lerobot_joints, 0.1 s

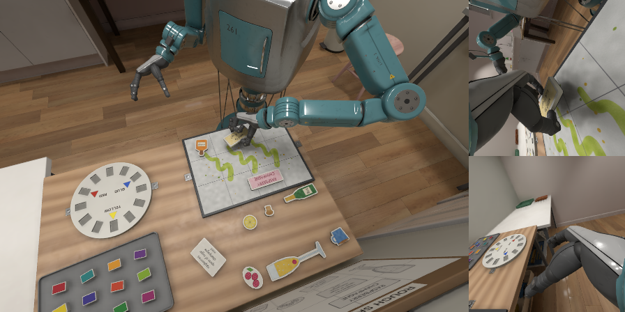R joints -7 15 -15 144 -16 -70 98, 440 -191 119, 65 51 -56, 58 -81 -7, 96, tips 15 -12 123, 21 106 124, 4 106 125. L joints 49 62 -71 128 68 -36 -63, 385 129 41, 53 -18 -83, 33 94 1, 25, tips 16 -19 107, 17 -74 107, 6 -45 62. Torso joints 284. Base. Camera 734 329 676, -40 -23 -89, -53 84 2
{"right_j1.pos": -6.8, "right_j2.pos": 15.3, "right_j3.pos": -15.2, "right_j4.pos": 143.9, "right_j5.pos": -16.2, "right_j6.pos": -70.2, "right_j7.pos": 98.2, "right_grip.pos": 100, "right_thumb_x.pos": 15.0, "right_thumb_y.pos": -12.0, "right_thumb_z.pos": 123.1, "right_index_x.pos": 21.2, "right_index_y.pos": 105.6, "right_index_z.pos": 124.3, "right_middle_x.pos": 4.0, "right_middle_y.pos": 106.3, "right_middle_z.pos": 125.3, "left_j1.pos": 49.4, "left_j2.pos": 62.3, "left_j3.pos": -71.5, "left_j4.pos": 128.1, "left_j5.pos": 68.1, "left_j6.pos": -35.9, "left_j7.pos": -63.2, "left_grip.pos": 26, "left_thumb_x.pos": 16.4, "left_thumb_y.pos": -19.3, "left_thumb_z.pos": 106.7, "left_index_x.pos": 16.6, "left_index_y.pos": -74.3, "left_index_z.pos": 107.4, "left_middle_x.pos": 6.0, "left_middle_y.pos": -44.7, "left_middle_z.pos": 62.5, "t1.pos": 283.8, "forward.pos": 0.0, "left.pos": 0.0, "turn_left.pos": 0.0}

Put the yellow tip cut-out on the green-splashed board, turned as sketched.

{"right_j1.pos": -6.7, "right_j2.pos": 15.2, "right_j3.pos": -15.2, "right_j4.pos": 143.9, "right_j5.pos": -16.3, "right_j6.pos": -70.2, "right_j7.pos": 98.1, "right_grip.pos": 100, "right_thumb_x.pos": 15.0, "right_thumb_y.pos": -12.0, "right_thumb_z.pos": 123.1, "right_index_x.pos": 21.2, "right_index_y.pos": 105.6, "right_index_z.pos": 124.3, "right_middle_x.pos": 4.0, "right_middle_y.pos": 106.3, "right_middle_z.pos": 125.3, "left_j1.pos": 47.9, "left_j2.pos": 65.1, "left_j3.pos": -74.0, "left_j4.pos": 128.9, "left_j5.pos": 74.1, "left_j6.pos": -33.4, "left_j7.pos": -73.8, "left_grip.pos": 11, "left_thumb_x.pos": 17.0, "left_thumb_y.pos": -24.4, "left_thumb_z.pos": 105.5, "left_index_x.pos": 17.3, "left_index_y.pos": -68.8, "left_index_z.pos": 106.2, "left_middle_x.pos": 6.1, "left_middle_y.pos": -44.8, "left_middle_z.pos": 62.4, "t1.pos": 283.8, "forward.pos": 0.1, "left.pos": -0.1, "turn_left.pos": 0.0}
